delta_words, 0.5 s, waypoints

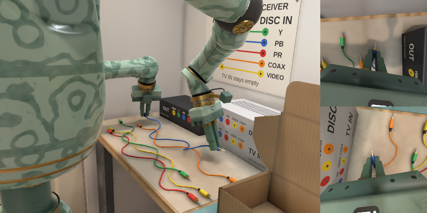R 162 330 755, 27 94 -21, -62 0 -79, 11. L -59 342 1097, -8 94 34, 98 0 21, 10. Base. Camera 384, 0 28 96, 100 -1 0

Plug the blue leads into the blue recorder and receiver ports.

R left 7 up 40 away 54 ccw 30 close 11 L right 59 up 14 near 51 cw 34 close 10 B500500500
